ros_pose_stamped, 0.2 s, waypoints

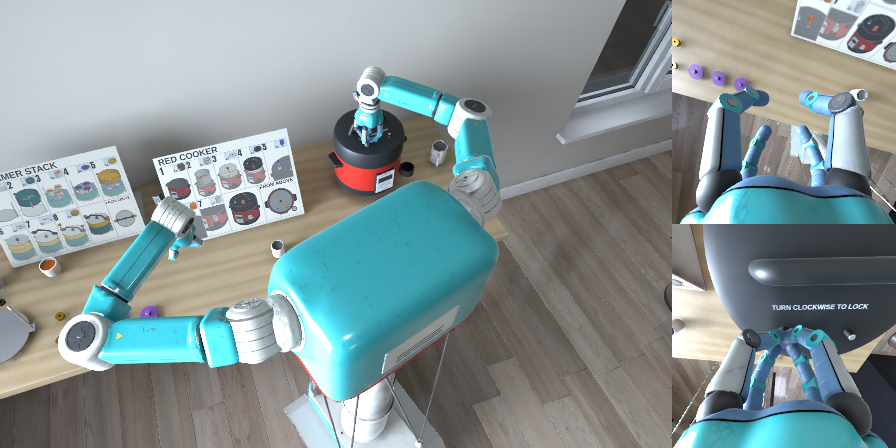R 521 -354 256, 1 1 -100, -80 -59 -2, 7, tips 0 -8 122, 8 0 122, 0 12 122, -12 0 122. L 442 299 321, 42 1 -91, 65 -70 29, 48, tips 0 31 123, 30 0 123, 0 -31 123, -31 0 123. Base. Camera -376 372 1356, 49 -33 -80, -57 -82 -1
right_pose: {position: {x: 0.5206, y: -0.3539, z: 0.2563}, orientation: {x: -0.893, y: 0.450, z: -0.005, w: 0.006}}
right_gripper: {position: 0.0065}
right_thumb: {thumb_x: 0.0000, thumb_y: -0.0077, thumb_z: 0.1223}
right_index: {index_x: 0.0080, index_y: 0.0000, index_z: 0.1220}
right_middle: {middle_x: 0.0000, middle_y: 0.0123, middle_z: 0.1225}
right_ring: {ring_x: -0.0119, ring_y: 0.0000, ring_z: 0.1224}
left_pose: {position: {x: 0.4418, y: 0.2990, z: 0.3211}, orientation: {x: 0.899, y: 0.381, z: 0.199, w: 0.079}}
left_gripper: {position: 0.0480}
left_thumb: {thumb_x: 0.0000, thumb_y: 0.0308, thumb_z: 0.1231}
left_index: {index_x: 0.0303, index_y: 0.0000, index_z: 0.1230}
left_middle: {middle_x: 0.0000, middle_y: -0.0306, middle_z: 0.1233}
left_ring: {ring_x: -0.0308, ring_y: 0.0000, ring_z: 0.1229}
base: {forward: 0.0000, left: 0.0000, turn_left: 0.000}

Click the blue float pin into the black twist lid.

right_pose: {position: {x: 0.5197, y: -0.3544, z: 0.2450}, orientation: {x: -0.893, y: 0.450, z: 0.004, w: 0.001}}
right_gripper: {position: 0.0000}
right_thumb: {thumb_x: 0.0000, thumb_y: 0.0153, thumb_z: 0.1053}
right_index: {index_x: -0.0230, index_y: 0.0000, index_z: 0.0960}
right_middle: {middle_x: 0.0000, middle_y: -0.0217, middle_z: 0.0965}
right_ring: {ring_x: 0.0221, ring_y: 0.0000, ring_z: 0.0964}
left_pose: {position: {x: 0.4432, y: 0.2983, z: 0.3208}, orientation: {x: 0.899, y: 0.381, z: 0.198, w: 0.078}}
left_gripper: {position: 0.0481}
left_thumb: {thumb_x: 0.0000, thumb_y: 0.0309, thumb_z: 0.1230}
left_index: {index_x: 0.0304, index_y: 0.0000, index_z: 0.1229}
left_middle: {middle_x: 0.0000, middle_y: -0.0303, middle_z: 0.1229}
left_ring: {ring_x: -0.0317, ring_y: 0.0000, ring_z: 0.1235}
base: {forward: -0.0001, left: 0.0000, turn_left: 0.000}
